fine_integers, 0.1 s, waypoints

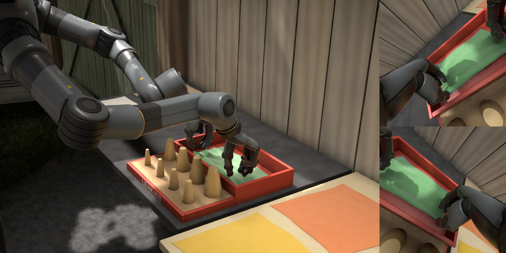R 601 -337 60, -13 -3 -99, 97 22 -14, 24, tips 17 27 124, 25 67 124, 6 66 124, -13 41 66. L 550 -146 57, -12 -1 -99, -96 -23 12, 23, tips 17 -27 124, 25 -67 124, 6 -67 124, -13 -40 66. Base. Camera 113 -1460 722, 27 87 -40, 95 -30 0
60055,-33672,6022,-19089,-23826,1633,2363,1680,2664,12354,2536,6705,12410,560,6648,12429,-1316,4073,6626,55018,-14595,5728,23971,-18903,-1391,2318,1673,-2713,12356,2532,-6673,12432,560,-6688,12423,-1310,-4015,6642,0,0,0

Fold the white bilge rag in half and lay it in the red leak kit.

60698,-33322,9749,-19105,-23848,1532,2370,1670,2682,12334,2548,6711,12409,560,6656,12426,-1346,4011,6583,55676,-14220,9542,24014,-18935,-1252,2312,1664,-2726,12355,2569,-6677,12432,560,-6696,12420,-1325,-4005,6641,-1,-1,2
